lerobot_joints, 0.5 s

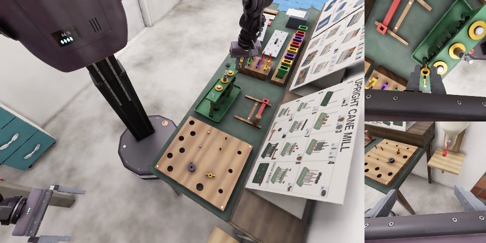R joints 49 87 -88 106 -10 23 55, 462 -283 213, 47 67 -57, 82 -57 0, 110. L joints 51 105 -82 108 -59 0 61, 271 522 188, -1 0 -100, -54 -84 1, 17. Torso joints 830. Base. Camera 680 18 766, -47 20 -86, 53 84 -9
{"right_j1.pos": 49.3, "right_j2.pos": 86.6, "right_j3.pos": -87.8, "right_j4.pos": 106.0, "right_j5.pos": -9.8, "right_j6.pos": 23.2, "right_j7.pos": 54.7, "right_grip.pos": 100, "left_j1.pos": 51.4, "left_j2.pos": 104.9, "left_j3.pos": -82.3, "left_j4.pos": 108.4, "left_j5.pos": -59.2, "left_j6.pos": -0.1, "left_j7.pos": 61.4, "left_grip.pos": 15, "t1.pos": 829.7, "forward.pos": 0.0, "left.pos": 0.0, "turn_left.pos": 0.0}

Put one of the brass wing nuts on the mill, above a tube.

{"right_j1.pos": 49.4, "right_j2.pos": 86.4, "right_j3.pos": -87.7, "right_j4.pos": 105.8, "right_j5.pos": -10.0, "right_j6.pos": 23.2, "right_j7.pos": 54.7, "right_grip.pos": 100, "left_j1.pos": 49.0, "left_j2.pos": 110.9, "left_j3.pos": -87.9, "left_j4.pos": 108.3, "left_j5.pos": -51.5, "left_j6.pos": 2.5, "left_j7.pos": 60.3, "left_grip.pos": 7, "t1.pos": 829.7, "forward.pos": 0.1, "left.pos": -0.1, "turn_left.pos": 0.0}
